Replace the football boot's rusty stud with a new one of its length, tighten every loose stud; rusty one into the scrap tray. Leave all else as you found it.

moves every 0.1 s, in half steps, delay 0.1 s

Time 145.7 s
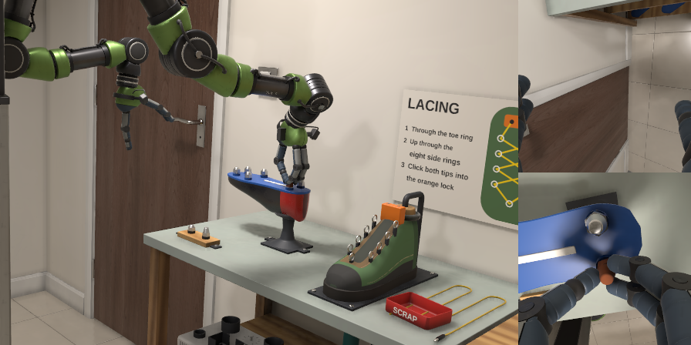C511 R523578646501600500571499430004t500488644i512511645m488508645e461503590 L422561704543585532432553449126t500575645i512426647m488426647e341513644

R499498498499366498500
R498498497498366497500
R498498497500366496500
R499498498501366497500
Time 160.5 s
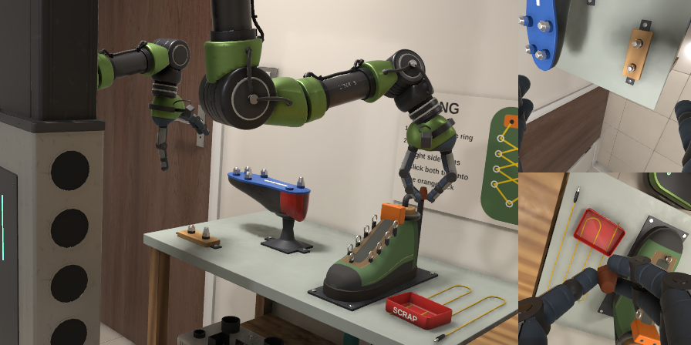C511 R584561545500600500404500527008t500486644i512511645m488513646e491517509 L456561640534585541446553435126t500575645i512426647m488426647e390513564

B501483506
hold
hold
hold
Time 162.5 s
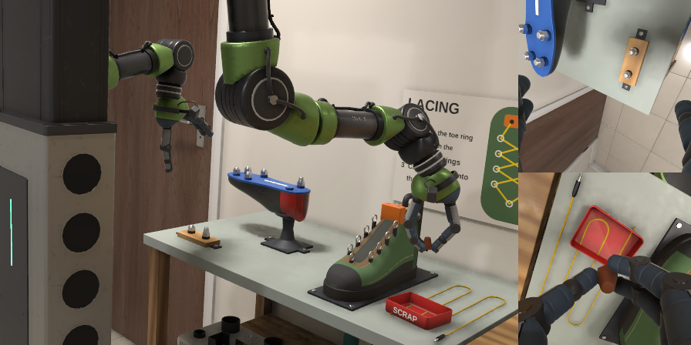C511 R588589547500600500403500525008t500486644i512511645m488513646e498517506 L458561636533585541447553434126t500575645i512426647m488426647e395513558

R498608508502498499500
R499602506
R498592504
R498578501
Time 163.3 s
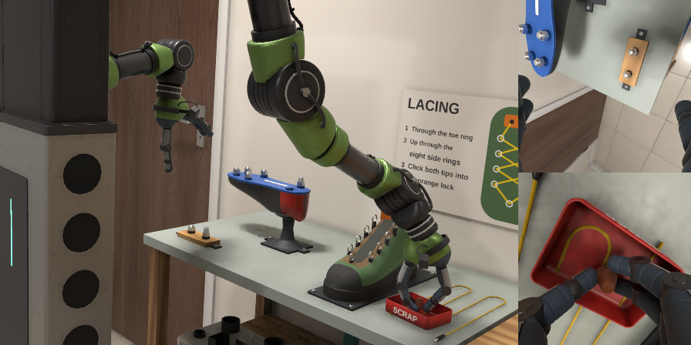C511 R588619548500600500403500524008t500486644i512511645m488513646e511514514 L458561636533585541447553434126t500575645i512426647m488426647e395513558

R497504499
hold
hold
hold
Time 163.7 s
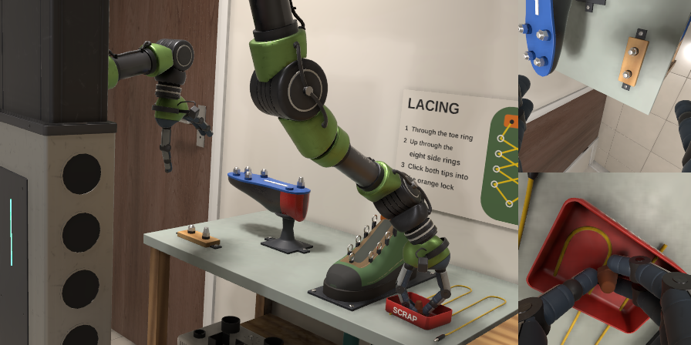C511 R588620548500600500403500524008t500486644i512511645m488513645e512513515 L458561636533585541447553434126t500575645i512426647m488426647e395513558

Rt500504499i500497499m500495498
Rt500499500i500499500m500499500
Rt500498500i500502500m500501500
Rt500498500i500502500m500502500
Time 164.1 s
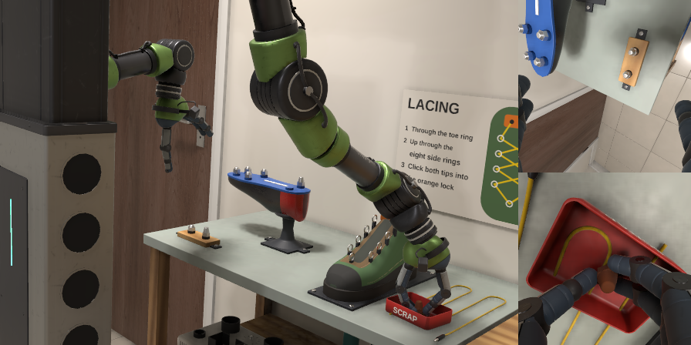C511 R588620548500600500403500524010t500485644i512511646m488513646e512513515 L458561636533585541447553434126t500575645i512426647m488426647e395513558

Ri500502500
hold
R499500498t500499500
R499498498i500502500m500501500
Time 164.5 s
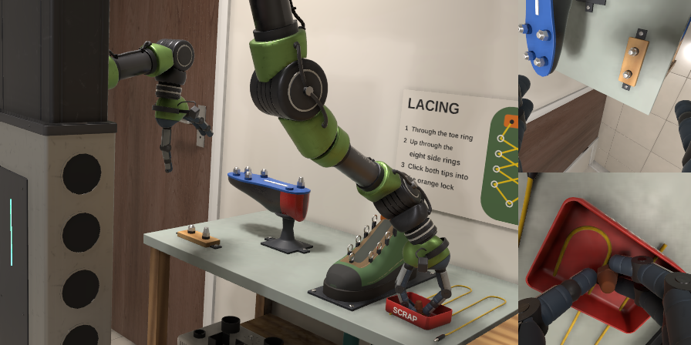C511 R588620548500600500403500524012t500485644i512513645m488515645e512513515 L458561636533585541447553434126t500575645i512426647m488426647e395513558

R499490498t500498500m500502500
R499478498
R499462498t500500501
R496446498t500500501i500502501m500501501
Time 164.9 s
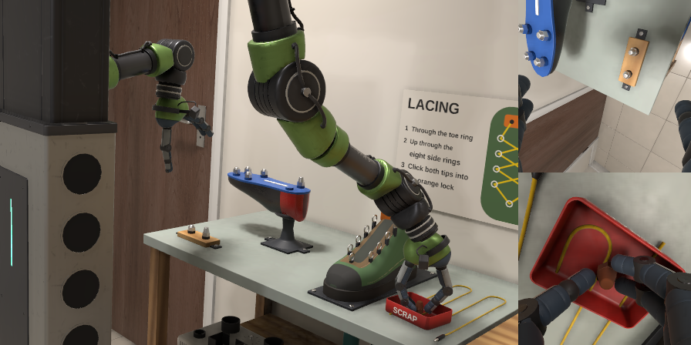C511 R588618548500600500403500524015t500483644i512515645m488516645e511514514 L458561636533585541447553434126t500575645i512426647m488426647e395513558

R496426498t500499501i500503501
R497404499m500501501
R500388500t500498501
R500380500
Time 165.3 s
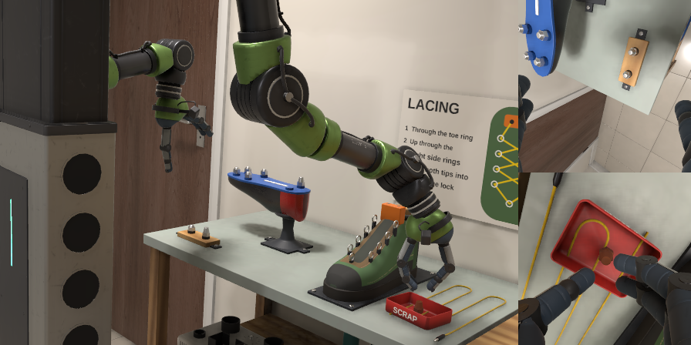C511 R588604548500600500403500524018t500482645i512517646m488517646e504516510 L458561636533585541447553434126t500575645i512426647m488426647e395513558

R497376499
R497374499
R497376499
R499382498
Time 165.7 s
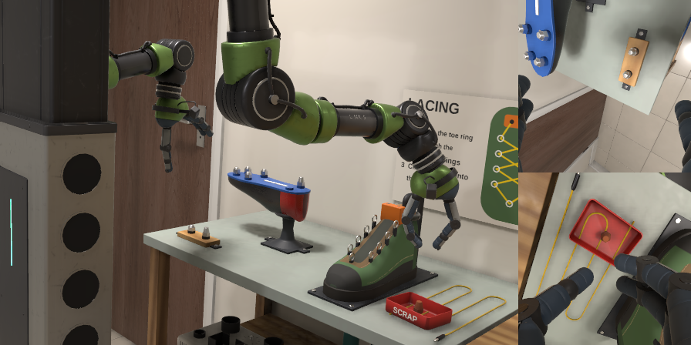C511 R588582548500600500403500524019t500481646i512517646m488518646e498517506 L458561636533585541447553434126t500575645i512426647m488426647e395513558

R499392498
R500406500
R500432500
R497462499
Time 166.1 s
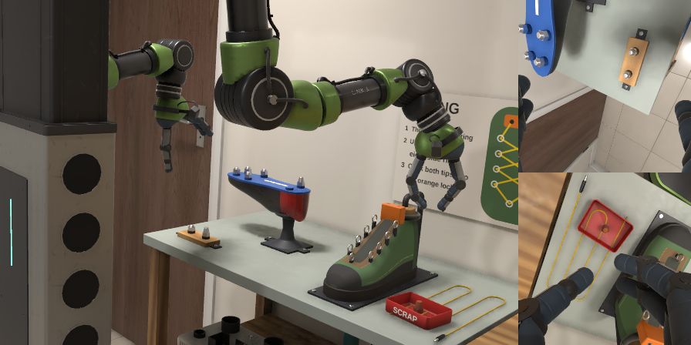C511 R588564548500600500403500524019t500481646i512517646m488518646e498517506 L458561636533585541447553434126t500575645i512426647m488426647e395513558

hold
hold
hold
hold
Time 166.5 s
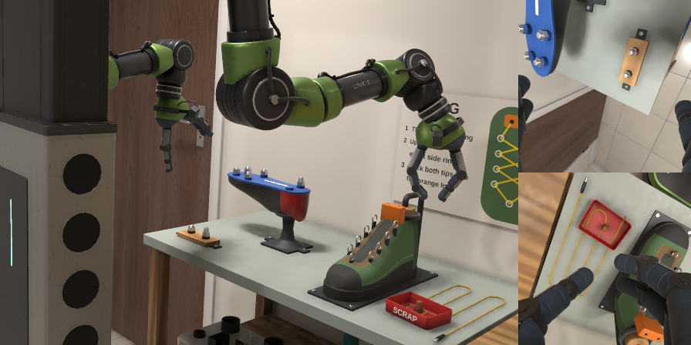C511 R588561548500600500403500524019t500481646i512517646m488518646e498517506 L458561636533585541447553434126t500575645i512426647m488426647e395513558

hold
hold
hold
hold
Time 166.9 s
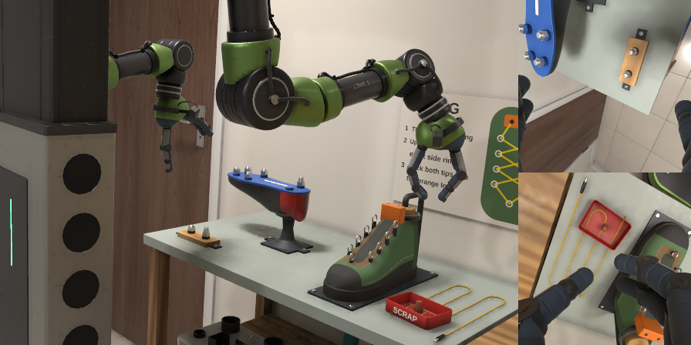C511 R588561548500600500403500524019t500481646i512517646m488518646e499517506 L458561636533585541447553434126t500575645i512426647m488426647e395513558

hold
hold
hold
hold
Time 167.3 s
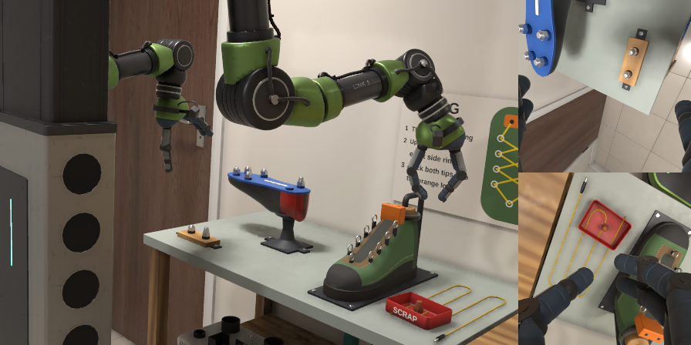C511 R588561548500600500403500524019t500481646i512517646m488518646e499517506 L458561636533585541447553434126t500575645i512426647m488426647e395513558

B500502499
B499507497
B499516494
B498526491
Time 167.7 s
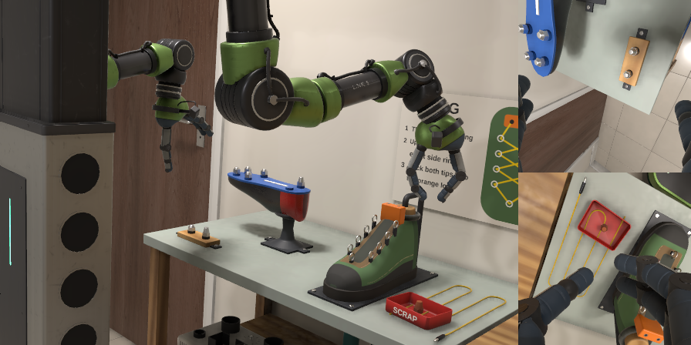C511 R587561548500600500403500524019t500481646i512517646m488518646e498517507 L458561637533585541447553434126t500575645i512426647m488426647e394513559

B498535488
B498543485
B497550483
B497555481
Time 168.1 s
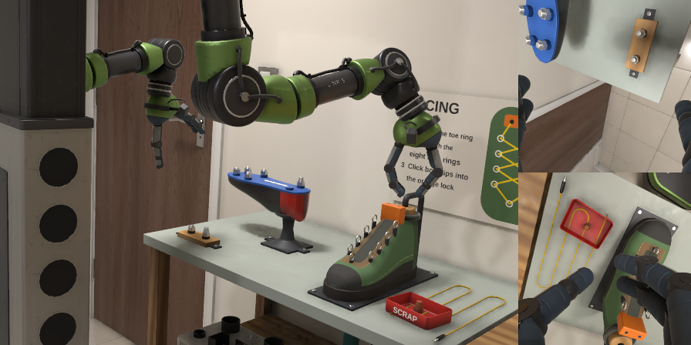C511 R576561554500600500404500528019t500481646i512517646m488518646e487517514 L450561648535585540444553436126t500575645i512426647m488426647e386513570

B497559479
B497563477
B497566476
B497567476
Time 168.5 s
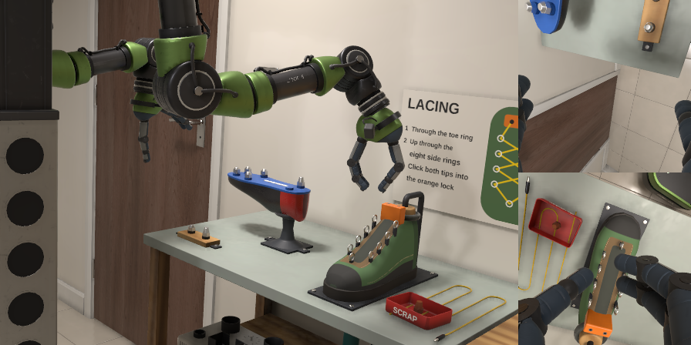C511 R559561563500600500406500534019t500481646i512517646m488518646e468517529 L440561665537585538440553440126t500575645i512426647m488426647e370513591

B497566476
R498498501 B496564477
B496562478
B497558480
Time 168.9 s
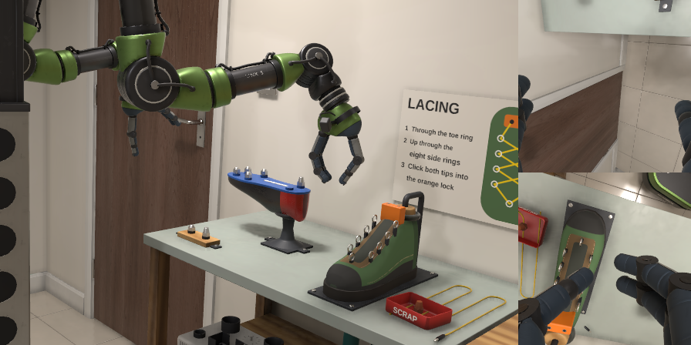C511 R541561575500600500409500541019t500481646i512517646m488518646e448517547 L429561685540585535436553444126t500575645i512426647m488426647e355513616

B498552481
B498545484
R502502496500500500500 B497538486
B498530489
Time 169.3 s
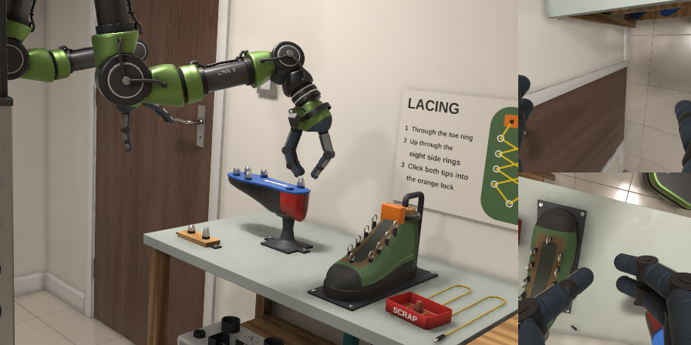C511 R528561585500600500411500546019t500481646i512517646m488518646e433517563 L422561701542585532433553448126t500575645i512426647m488426647e344513637

B499521492
B499512496
hold
hold
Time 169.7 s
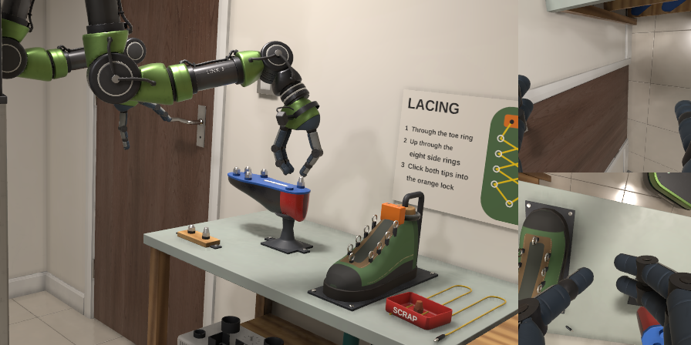C511 R523561589500600500412500548019t500481646i512517646m488518646e427517570 L420561707543585531432553449126t500575645i512426647m488426647e339513646

hold
hold
hold
hold
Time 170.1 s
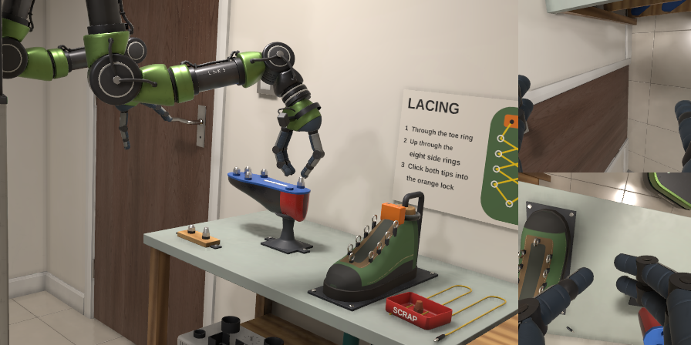C511 R524561588500600500412500548019t500481646i512517646m488518646e427517570 L420561705543585532432553449126t500575645i512426647m488426647e339513646

hold
hold
hold
hold
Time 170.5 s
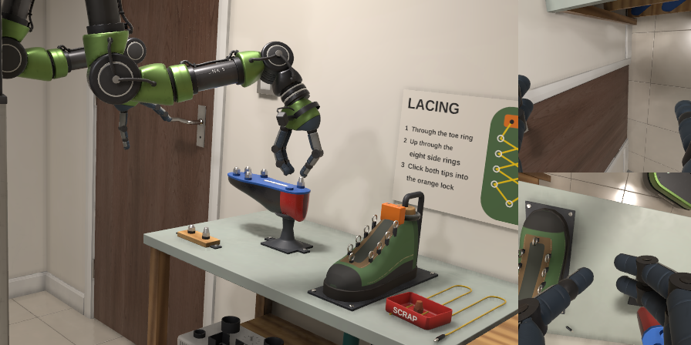C511 R523561588500600500412500548019t500481646i512517646m488518646e426517570 L420561706543585532432553449126t500575645i512426647m488426647e339513646

R482498516500494500500t500497500i500504500m500503500
R462498540500488500500
R436498568500478500500m500503500
R421498585500472500500
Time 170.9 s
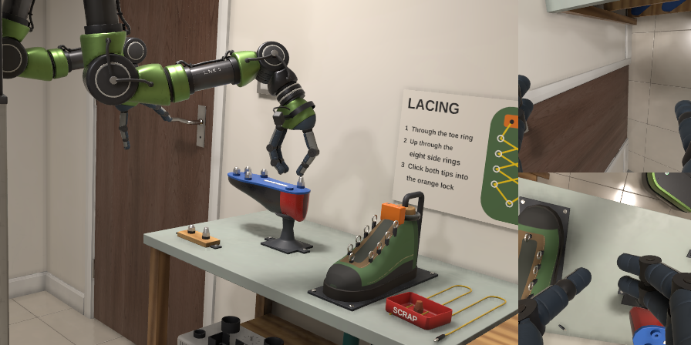C511 R520561592500600500410500543024t500479646i512520646m488520646e425517570 L420561706543585532432553449126t500575645i512426647m488426647e339513646

R409498596500466500500
R403500602500464500500
R401500606501462502500
R401500606501460502500
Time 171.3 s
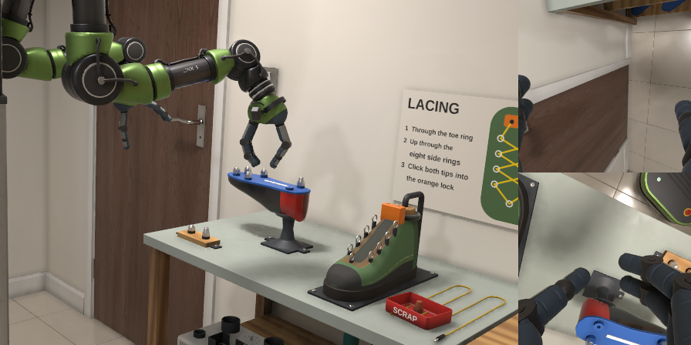C511 R504561610501600499403501524026t500478646i512521646m488521647e416518567 L420561706543585532432553449126t500575645i512426647m488426647e339513646

R401500606503458501500
R401504606503456501500
R404520604503458501500
R412542597501462502500
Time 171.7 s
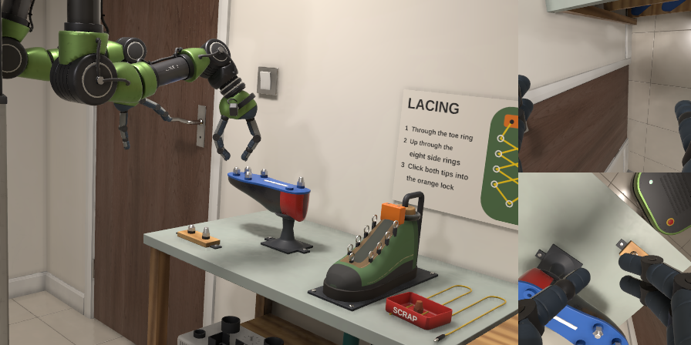C511 R486561629501600500400501498026t500478646i512521646m488521647e413518564 L420561706543585532432553449126t500575645i512426647m488426647e339513646

R430580577501470502500
R448610556501478502500
R466630536501486502500
R477632524503490501500
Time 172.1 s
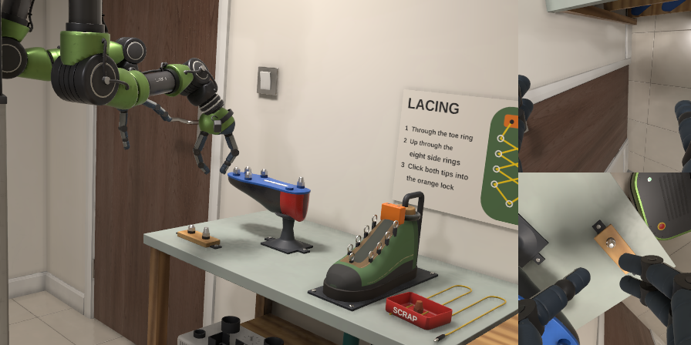C511 R474576643500600499402500480026t500478646i512521646m488521647e414518564 L420561706543585532432553449126t500575645i512426647m488426647e339513646

R483620515503492501500
R486602511
R487580510502496499500
R491560508
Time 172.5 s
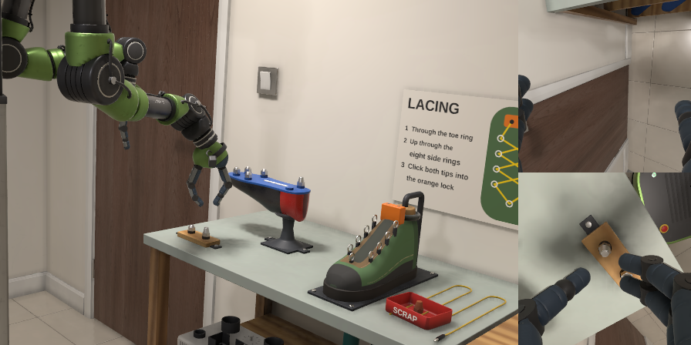C511 R472597646500600500403500476026t500478646i512521646m488521647e416518568 L420561706543585532432553449126t500575645i512426647m488426647e339513646

R495534503
R497514499
hold
hold
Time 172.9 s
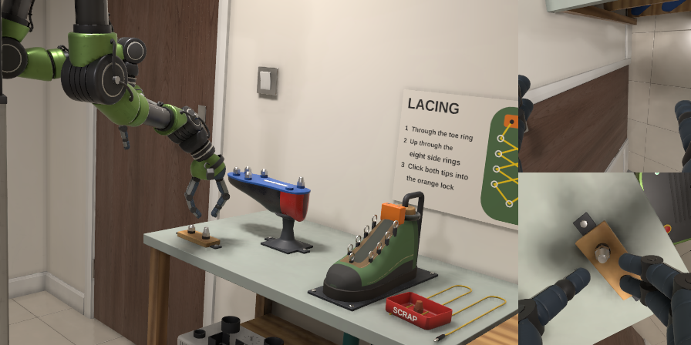C511 R471603647500600500403500475026t500478646i512521646m488521647e417518570 L420561706543585532432553449126t500575645i512426647m488426647e339513646

R500510500t500501500
R502524499501498502500t500505499i500498500m500497500
R504540500t500501500m500499500
R504548500m500499500
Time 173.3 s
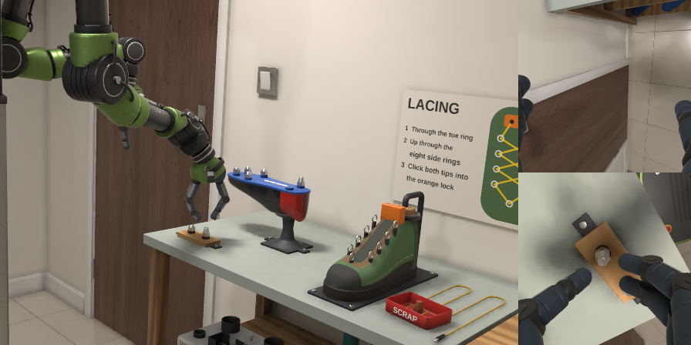C511 R471606647500600500403500475022t500481645i512520646m488520647e417518571 L420561706543585532432553449126t500575645i512426647m488426647e339513646

R502548499
R499540498500500500500
R499530498
R499520498
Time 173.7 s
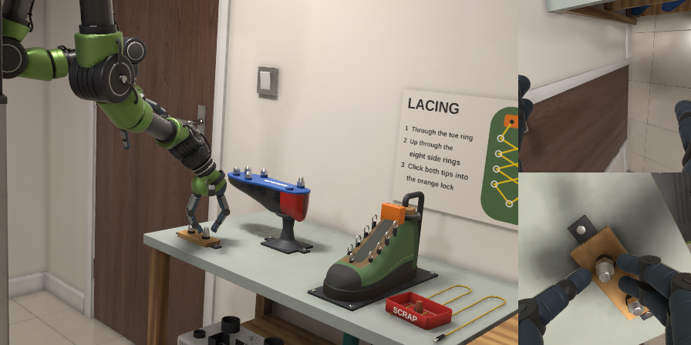C511 R472614647499600500403500474023t500480646i512519646m488520647e419517575 L420561706543585532432553449126t500575645i512426647m488426647e339513646

R499510498
hold
R497500499
hold
